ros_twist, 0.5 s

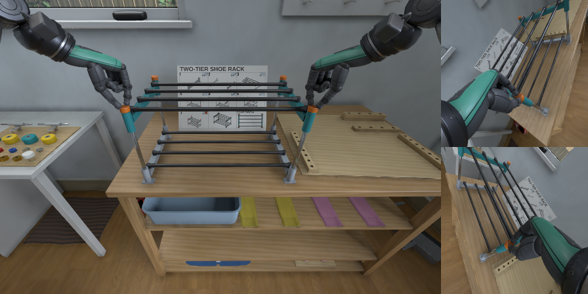R 601 -237 287, 4 6 -100, 77 64 7, 0, tips 15 36 124, 16 58 126, 6 44 74, -10 40 66, -22 39 59. L 599 247 288, 4 -7 -100, -77 64 -7, 0, tips 15 -36 125, 16 -57 125, 6 -43 74, -10 -40 66, -22 -39 59. Base. Head 0 27. Camera 166 0 471, 80 0 -60, 0 -100 0

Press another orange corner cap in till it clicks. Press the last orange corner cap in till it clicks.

right_twist: {linear: {x: 0.003, y: -0.002, z: -0.030}, angular: {x: 0.00, y: 0.00, z: 0.00}}
right_gripper: {position: 0.001}
right_thumb: {thumb_x: 0.000, thumb_y: 0.000, thumb_z: 0.000}
right_index: {index_x: 0.000, index_y: 0.000, index_z: 0.000}
right_middle: {middle_x: 0.000, middle_y: 0.000, middle_z: 0.000}
right_ring: {ring_x: 0.000, ring_y: 0.000, ring_z: 0.000}
right_little: {little_x: 0.000, little_y: 0.000, little_z: 0.000}
left_twist: {linear: {x: 0.003, y: 0.001, z: -0.030}, angular: {x: 0.00, y: 0.00, z: 0.00}}
left_gripper: {position: 0.000}
left_thumb: {thumb_x: 0.000, thumb_y: 0.000, thumb_z: 0.000}
left_index: {index_x: 0.000, index_y: 0.000, index_z: 0.000}
left_middle: {middle_x: 0.000, middle_y: 0.000, middle_z: 0.000}
left_ring: {ring_x: 0.000, ring_y: 0.000, ring_z: 0.000}
left_little: {little_x: 0.000, little_y: 0.000, little_z: 0.000}
cmd_vel: {linear: {x: 0.000, y: 0.000}, angular: {z: 0.000}}
head: {pan: 0.00, tilt: 0.00}
